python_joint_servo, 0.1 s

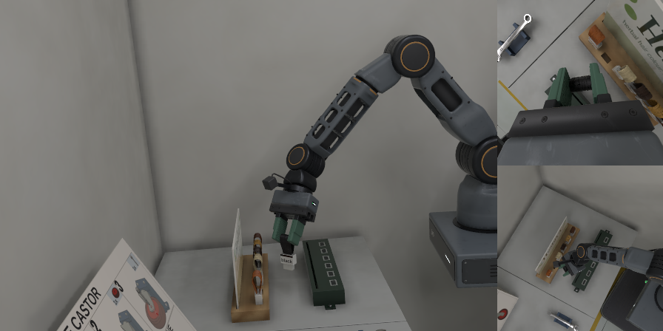R joints -9 28 109 60 33 77, 545 166 158, 29 52 -80, 89 -46 2, 30. Torso joints 559. Camera 451 1373 602, 13 -97 -22, -99 -11 -10
arm.servo_j([-0.154, 0.497, 1.900, 1.049, 0.578, 1.336])
arm.gripper.move(0.030)
torso.move(0.559)

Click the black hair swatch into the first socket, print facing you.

arm.servo_j([-0.142, 0.514, 1.858, 0.936, 0.690, 1.297])
arm.gripper.move(0.000)
